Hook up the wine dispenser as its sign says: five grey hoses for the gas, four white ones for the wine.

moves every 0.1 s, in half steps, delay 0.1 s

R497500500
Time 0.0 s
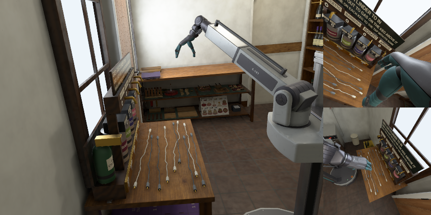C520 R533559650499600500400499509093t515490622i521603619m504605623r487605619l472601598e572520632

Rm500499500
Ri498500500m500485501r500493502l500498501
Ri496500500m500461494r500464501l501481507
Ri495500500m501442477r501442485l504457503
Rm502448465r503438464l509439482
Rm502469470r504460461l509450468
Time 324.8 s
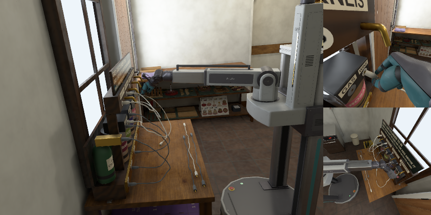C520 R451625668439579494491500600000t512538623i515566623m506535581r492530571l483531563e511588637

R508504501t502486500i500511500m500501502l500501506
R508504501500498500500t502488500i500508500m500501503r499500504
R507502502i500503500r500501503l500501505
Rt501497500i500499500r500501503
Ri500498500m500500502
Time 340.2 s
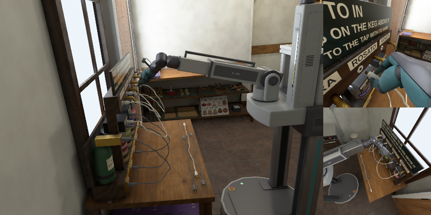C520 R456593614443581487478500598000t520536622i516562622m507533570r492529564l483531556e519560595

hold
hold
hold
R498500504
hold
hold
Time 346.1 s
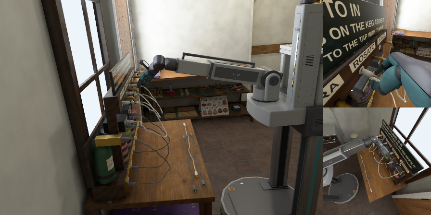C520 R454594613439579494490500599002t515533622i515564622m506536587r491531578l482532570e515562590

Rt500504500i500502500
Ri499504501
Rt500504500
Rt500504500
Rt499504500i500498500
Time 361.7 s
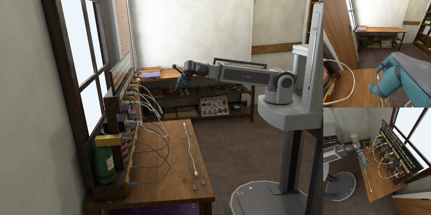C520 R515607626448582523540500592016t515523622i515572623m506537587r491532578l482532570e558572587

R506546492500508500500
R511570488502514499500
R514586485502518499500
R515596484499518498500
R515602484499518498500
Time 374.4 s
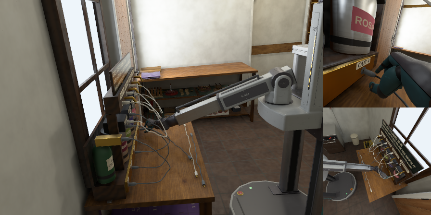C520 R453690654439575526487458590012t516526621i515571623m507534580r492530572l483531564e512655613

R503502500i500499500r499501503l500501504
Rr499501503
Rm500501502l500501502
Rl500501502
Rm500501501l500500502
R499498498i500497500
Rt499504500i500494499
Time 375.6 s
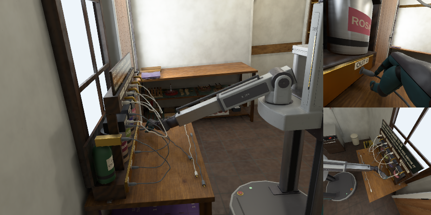C520 R454690654438574528490458590006t515530622i515564622m506536587r491532578l482532570e513656612

Rt500504501i500498500
Rt500504501
Rt500504500i500499500
Rt500505500i500498500
Rt500505499i501496499
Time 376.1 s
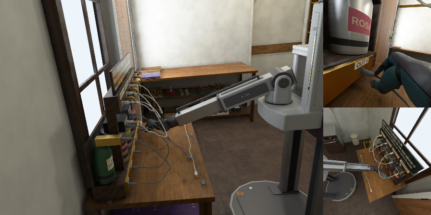C520 R454690654438574528490458590000t515535622i516563622m506536587r491532578l482532570e513656612

Rt500505500i501495499
Rt500504500
Rt500504500i499508501
Rt500505500
Rt500505499
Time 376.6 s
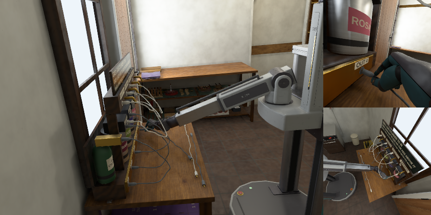C520 R454690654438574528490458590000t515540623i516563622m506537587r491532578l482532570e513656612

Rt500506499i500504500
Rt500507499i500502500
Ri500502500
Rt500504499i500503501
Rt501510495i501494499m500498498r500499498l501500500
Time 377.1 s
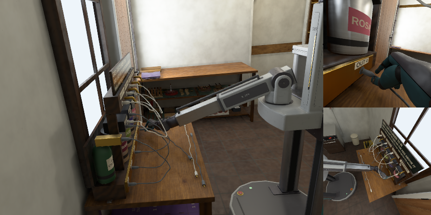C520 R454690654438574528490458590000t516541624i515569623m506538588r491532578l482532570e513656612

Rt502522489i502481496m500498496r500499496l501500497
Rt504532481i504469490l502499496
Rt503530482i504473490m501498496r500499496
Rt502522488i503483494m501498496r500499496l502500496
Rt502523487i502482494m501498496r500499496l501499496
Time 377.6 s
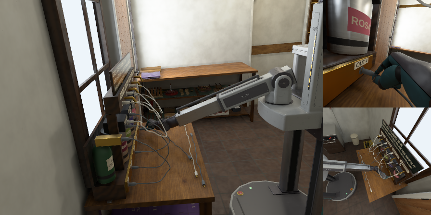C520 R454690654438574528490458590000t517547621i517561622m506538585r491531575l483531566e513656612

Rt503525485i503479492m500498496r500499496
Rt503528483i504476491m500498496r500499496l501499496
Rm500498496r500499496l501500496
Rm500498496r500499496
Rr500499496
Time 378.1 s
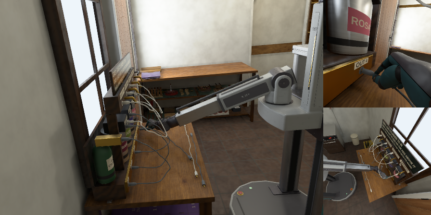C520 R454690654438574528490458590000t516548620i516561622m506538582r491529569l484530560e513656612

Rm501499496r500500496l500501498
Rr500500496
R494502500m501499496r500500496
R490502498m500499496
R486504496r500500497
R479504494m500499496
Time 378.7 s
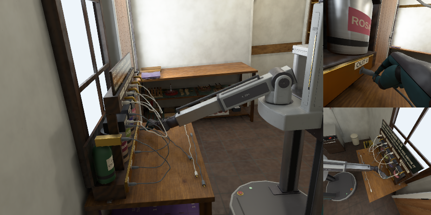C520 R454690654438574528490458590000t516548620i516561622m506538581r492529565l483531556e513656612

R473504494m501499496
R468504494
hold
R476502494
hold
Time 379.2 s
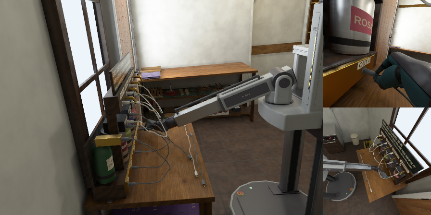C520 R452691654439574529491458590000t514550619i516562622m506539579r492529564l483531556e510657611

hold
R485500498m500499498
R491498502500498500500t505518489i504479493m500498500r500500501l500500502
R495498504500500500500t503499498i502492498r500500503l500500505
R501496504t501479502i499506501m500498503r500501509l500500510
R501496504500500500500t501475503i499510501m500498507l500500508
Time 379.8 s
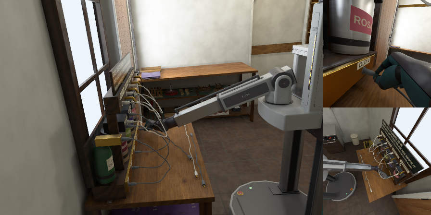C520 R452691654439574529492458590000t514548619i517562622m506538579r492529566l483531558e510657611

R501498502t500476502i498512501
R506500500t500488501i499506500r500501503l500500502
R507500499t500497500i500501500r500501503l500501502
Rl500501502
R501500502r499501503l500501505
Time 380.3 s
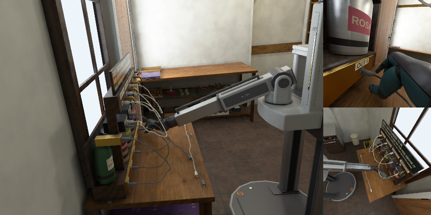C520 R454690654439574529492458590016t515523622i515571623m506536586r492530575l482531566e512656612

hold
Rl500501502
R503500500l500501502
R519494497
R539488496l500500501
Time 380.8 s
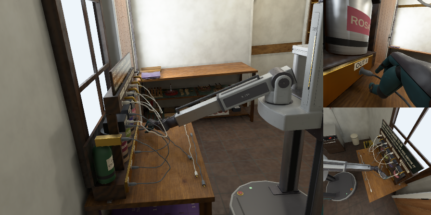C520 R454690655439574529492458590015t515524622i515571623m506536586r491531579l482532570e512656612

R561482494499496498500
R577478494496490498500
R574480496492482494500
R565486499488472492500
R558488500486468491500
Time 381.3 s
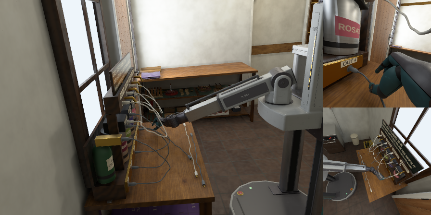C520 R471685653438576521484461591015t515524622i515571623m506536586r491531579l482532570e531649613

R555488499487468488500
R548490500488470489500
R543490500491474489500
R538492498491476489500
R536492495492476491500
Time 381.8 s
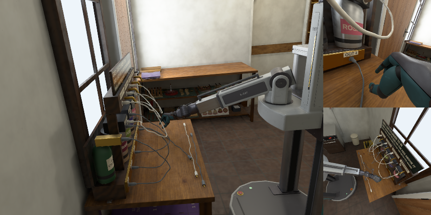C520 R486682652443582495455474586015t515524622i515571623m506536586r491531579l482532570e550640624

R534494494495478491500
R536494490495476491500
R541494480492470491500
R547494469489466491500
R551496458489464494500
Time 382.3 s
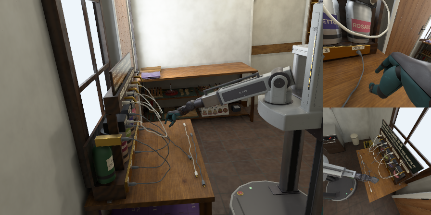C520 R497680649453586478435483574015t515524622i515571623m506536586r491531579l482532570e561634631

R552500447490462495500
R551502437489462496500
R550506427489464496500
R551508421487464498500
R550510414486464499500
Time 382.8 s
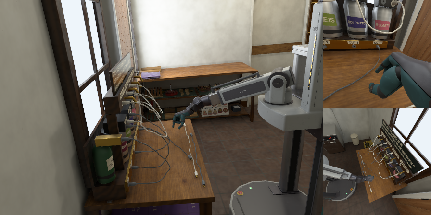C520 R512680633467584457414492550015t515524622i515571623m506536586r491531579l482532570e574632632

R547512411487464498500
R543512412489464496500
R533510413488464495500
R519506415489462496500
R504504419490462498500
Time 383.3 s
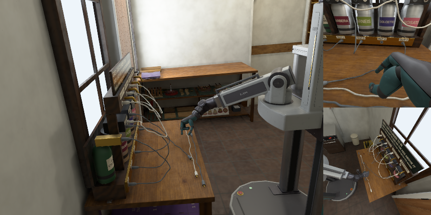C520 R525682608485579440402497520015t515524622i515571623m506536586r491531579l482532570e580634625

R488504423492462497500t500503500i500496500
R470500426493462498500t500505500i500495500
R456498432494464500500
R450496440497468500500t500507499i500492499r500500498
R454498447497470500500t500499500i500499500r500500499
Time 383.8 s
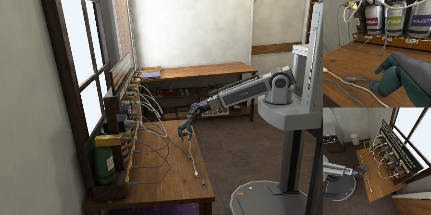C520 R521681588508575434401497485009t515528622i515567623m506536586r491531579l482532570e565636619

R462498459497478500500t499500500
R473498473498486501500t500499500
hold
hold
hold
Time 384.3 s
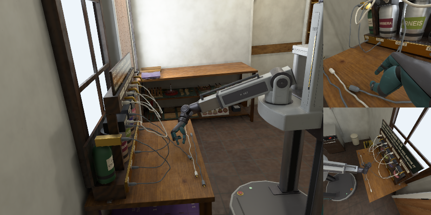C520 R513680578519575436405496468006t515529622i516565623m506536586r491531578l482532570e551637615

hold
R506516492499492498500
R515530481500484500500
R523542472500480500500
R528550468500478500500
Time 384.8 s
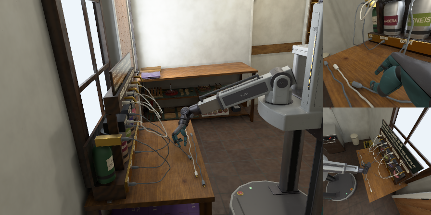C520 R516685575524574438408496461006t515530621i516565623m506536586r491531578l482532570e551640614

R525552470500482500500
R517546474500488500500
R512530474
R509514474
R509506474
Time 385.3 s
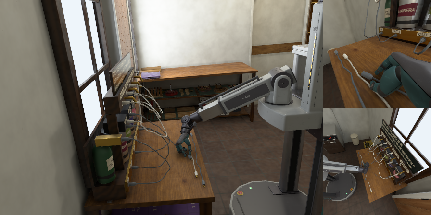C520 R522696567531574441413496450006t516530621i516565623m506536586r491531578l482532570e550650609

R507504475t499499501
R504504483t498498501
hold
Rt497497501
Rt496496502
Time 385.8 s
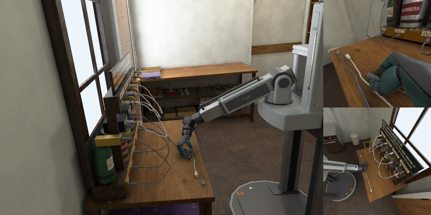C520 R524696563531574441413496450005t517531621i516565623m506536586r491531578l482532570e552650605

hold
R498502501
Rt497499501i500498500
Rt498503500i501495499
R500504500t498504500
R499506498t498505500
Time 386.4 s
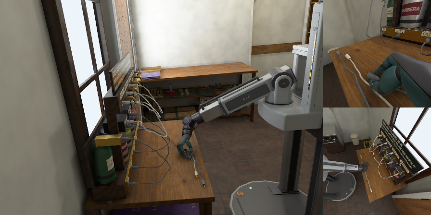C520 R524696563531574441413496450002t517532622i516562622m506536586r491531578l482532570e552650605

R497508500t498500500i499506501
Rt498507498i500498500m500500499r500499498l501500499
Rt498513494i501490497m501498496r501499496l501499497
Rt499519492i503481495l502499496
Rm500498496r500499496l502499496
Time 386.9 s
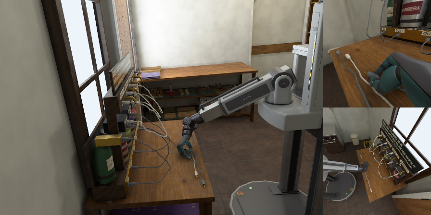C520 R524697563531574441413496450000t519537621i516563622m506535584r491531577l482532568e552651605

Rt499515494m500498496r500499496l502500496
Rm500498496r500499496l501499496
R499500498m500499496r500499496l501499496
R499482498m500499496r500499496l500499496
R498458504502502499500m500499496r500499496
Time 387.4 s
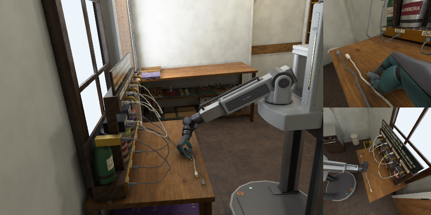C520 R524696563531574441413496450000t518537621i517563622m507533578r492529571l484530562e552651605

R500436518502508499500t501509497i501489497m500499496r500499496l500500498
R502428536500514500500t501505499i500494499m500499496r500499496l500501498
R503432558500524497500t502506498i500493498m500500496r500500496
R505442575500534497500t502509497i500491498r500500496l500501499
R506446583500538497500t502511496i501489498m500501498
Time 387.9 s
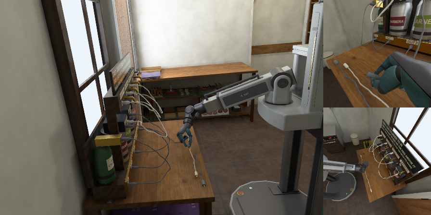C520 R524679573523575438407498464000t517536621i516563622m507532572r492528566l483531557e558636609

R506448583502538496500t502513495i502487497m500501498r500500497
R506448583502536496500t502515494i502485496
R503450582502536496500t502517493i502484496r500501498
R491452587502538496500
R481456591502538496500t502520492i503481494l501500500
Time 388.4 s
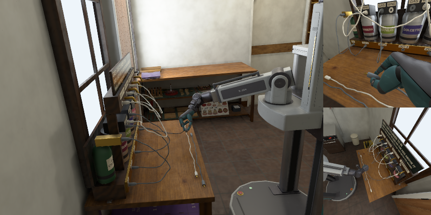C520 R525664596502575434400501499000t518537621i516562622m507533570r492529564l483531557e572622621

R477456592500536497500i503482495
R475454590500536497500
R476454585500538497500
R476454579502538499500
R478454572502538499500
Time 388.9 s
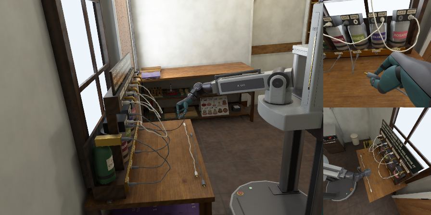C520 R518651620481575437406504533000t518537622i516561622m507533570r492529564l483531556e576611632

R476454564502538499500
R475456556502538499500
R474458549502540499500
R473462539502540499500t503520492
R468464533504538499500
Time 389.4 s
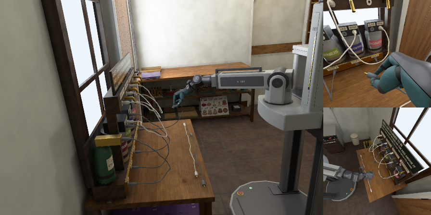C520 R511639637461576448424505565000t518537622i516561622m507533570r492529564l483531556e575600634

R450470533504538499500
R430474535503538500500t503521491i503484495
R415478534504538499500
R406478532506538500500
R403480529506538500500
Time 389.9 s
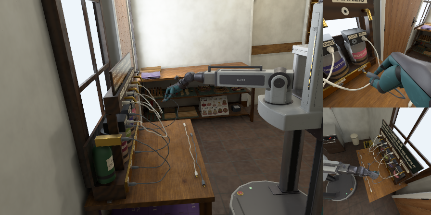C520 R494631647447578467451504587000t519536622i517561622m507533570r492529564l483531556e562593630

R403480529504538499500
R403482526504536499500
R408484522506532500500
R418490516504522499500
R430494508503512500500
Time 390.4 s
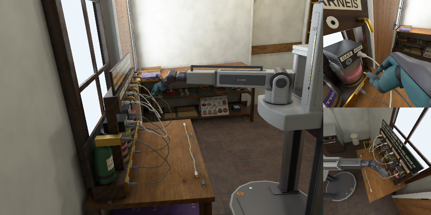C520 R469626654440579488481501598000t520536622i518561622m507533570r492529564l483531556e533588626

R442498503t502519492i500486496
R455500500500502500500t501513495i499492498r499500498
R476500500t500511496i499495499
R492500499l500500501
Rr500500499
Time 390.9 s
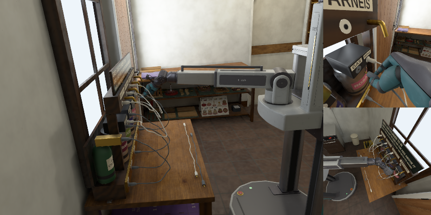C520 R457626655440580491485500599000t520536622i516562622m507533570r492529564l483531556e518588626

Rt500510496
hold
hold
R498500501
R491500502500496500500
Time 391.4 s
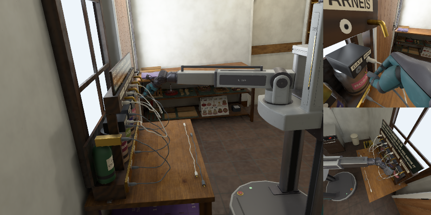C520 R457626655440580491485500599000t520537622i516563622m507533570r492529564l483531556e518588625

R483500502500492500500
R480500501500492500500
R480498501500494500500
R489498502500496500500
R496500501
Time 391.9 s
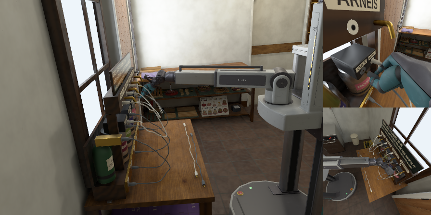C520 R452625655441580487479500598000t520537622i516563622m507533570r492529564l483531556e515588627

R500500500
hold
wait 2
R494500500
R489498499
R489498499
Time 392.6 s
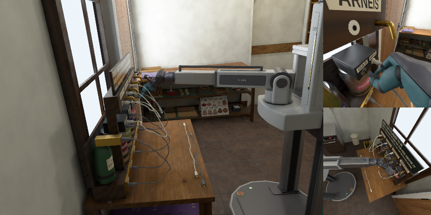C520 R452625655441580487479500598000t520537622i516563622m507533570r492529564l483531556e514588628

R492500499
hold
Rt500510496i501491498
Rt500512495i501489497
Rt501514495i502486497
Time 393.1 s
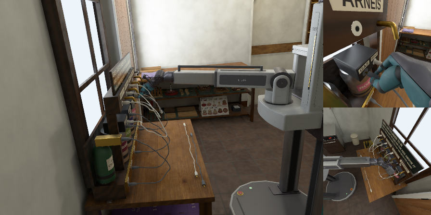C520 R451625655441580487479500598000t519537622i516563622m507533570r492529564l483531556e513587628

Rt501515494i502484496
R497500500t501519492i503480494
Rt502524489i504476492
Rt503527486i505473490
R496500498t503530484i506470488
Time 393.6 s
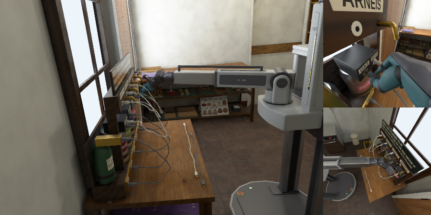C520 R451625655441580487479500598000t519538622i516562622m507533570r492529564l483531556e513587628

Rt503529484
hold
R493500498
R490500498
R486502496
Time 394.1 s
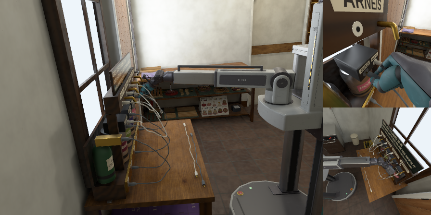C520 R450625655441580487479500598000t519539621i516562622m507533570r492529564l483531556e512587627

R482502495
R482502495
hold
hold
Rt503527485i505471489
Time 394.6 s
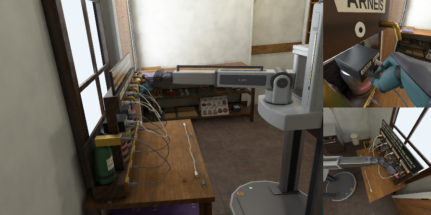C520 R449625655441580488479500598000t519539621i516563622m507533570r492529564l483531556e511587627

R493502498t501514494i502486496
R496500498t500499500i499500500r500500499l500500499
R499500498500500500500i500501500r500499500l501500500
R501498502t500499500r500500501l500500501
R501498502t500499500r500501500l500500501
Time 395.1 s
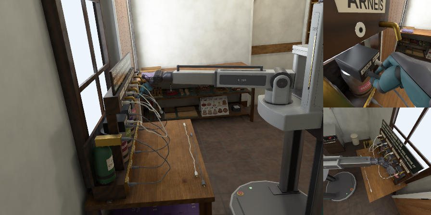C520 R449625654441580488480500598000t519537622i515565623m507533570r492528564l483531556e511587627

R504500502t500499500i500501500r500501500
R510504499t500494500i500504500m500500502r500500501l500500501
R517508498498498501500t498490500i499507500m500500506r499500503l500500505
R520510499500498503500t497491500i499505500m500500509r500499506l500501509
R517508498501498502500i499502500m500502508r499502509l500500506
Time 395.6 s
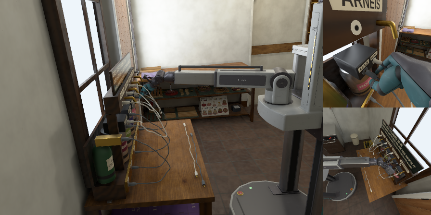C520 R452626654440579487479500598006t518530622i515569623m507533574r492529567l482531559e514588627

R508504501500498500500i500499500m500501504l500501508
R501502502t499499500m500501503r499502505
Rm500501503r500501503l500501506
Rr500501503
R500500500m500501503
R502500499m499501503
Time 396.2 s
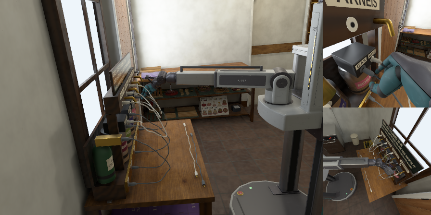C520 R454627654440579486478500597011t516526622i515569623m507535582r491531577l482532569e517589627

R502498499t499501500i500502500m499502504
Rt499504500i500498500
Ri500498500
Rt500504500i500498500m500500501
Rt500504500i500498500
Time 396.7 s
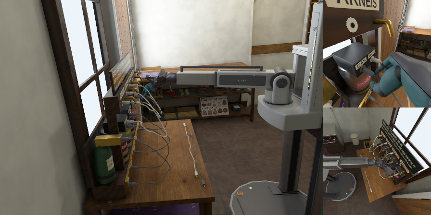C520 R454626654440579486478500597008t515529622i515568623m506537586r491532578l482532570e517589627

Ri500498500
Rt500503500
Rt500503501i500497500
Rt500503501i500497500
Rt500503500
